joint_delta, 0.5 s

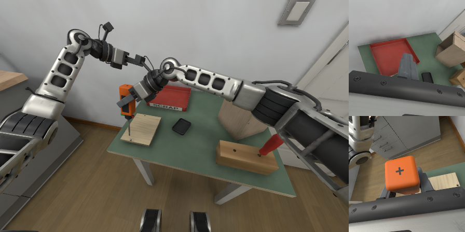R joints 77 5 -79 74 -69 47 -21, 451 203 206, -10 84 -53, 95 -8 -31, 42. L joints 59 32 -26 74 -98 70 -25, 640 181 268, 52 -69 -49, -73 -66 16, 0. Torso joints 361. Base. Head 3 46. Camera 121 4 475, 70 3 -72, 5 -100 0

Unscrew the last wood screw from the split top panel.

R743568423662347480824490 B500500500
